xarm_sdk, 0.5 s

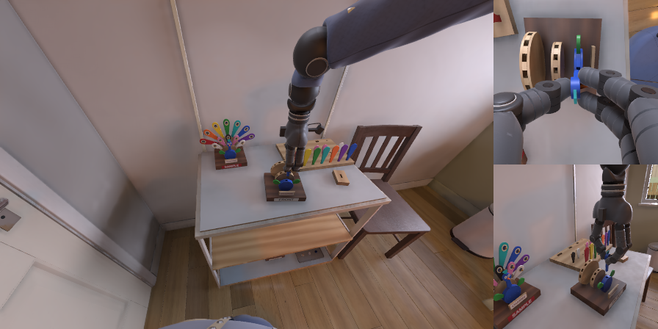R 618 -78 936, 2 -3 -100, -99 -11 -1, 4, tips 0 -14 176, 15 12 178, -15 13 177. Base. Camera 138 9 1335, 74 12 -66, 15 -99 0
arm.set_servo_cartesian([617.7, -78.1, 935.5, -179.2, -1.9, -84.0])
arm.set_gripper_position(23)
arm.move_thumb(0.0, -14.2, 175.8)
arm.move_index(15.2, 11.6, 177.6)
arm.move_middle(-15.2, 13.2, 177.5)
base.move(0.0, 0.0, 0.0)

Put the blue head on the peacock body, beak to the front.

arm.set_servo_cartesian([614.4, -77.0, 923.9, -179.6, -1.6, -80.7])
arm.set_gripper_position(0)
arm.move_thumb(0.0, -1.4, 170.3)
arm.move_index(15.2, 1.3, 173.3)
arm.move_middle(-15.2, 2.9, 173.6)
